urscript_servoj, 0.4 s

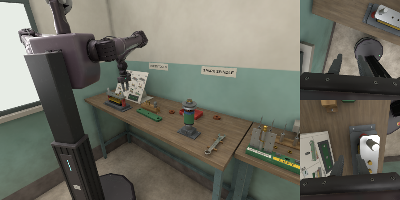R joints 100 21 -119 90 -64 10 98, 501 -95 157, -1 1 -100, -87 50 1, 30. L joints 132 55 -126 114 -80 20 -52, 441 271 316, 0 0 -100, -27 -96 0, 38. Torso joints 871. Base. Camera -684 -657 561, 89 26 -37, 25 -97 -8
servoj([1.7421, 0.3694, -2.0812, 1.5643, -1.1164, 0.1665, 1.7108]) # right
rq_move(184) # right
servoj([2.2962, 0.9519, -2.2061, 1.9848, -1.3900, 0.3552, -0.9066]) # left
rq_move(166) # left
set_torso([0.871])
set_base([0.000, 0.000, 0.0000])

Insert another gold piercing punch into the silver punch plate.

servoj([1.7921, 0.6146, -2.1860, 1.6569, -1.0683, 0.1431, 1.5416]) # right
servoj([2.2951, 0.9547, -2.2080, 1.9868, -1.3887, 0.3519, -0.9068]) # left
set_torso([0.872])
set_base([0.000, 0.000, -0.0002])
